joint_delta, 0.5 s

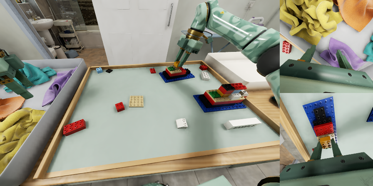R joints 114 48 -82 65 -121 124 67, 625 -343 99, 0 24 -97, -100 -2 0, 30. L joints 122 53 -88 91 147 -130 21, 559 316 116, 0 0 -100, 91 41 0, 69. Torso joints 179. Base. Head -14 46. Camera 220 -20 351, 67 -17 -72, -25 -97 0

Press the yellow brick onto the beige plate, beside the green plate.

R485501505514499487517490 B500500500
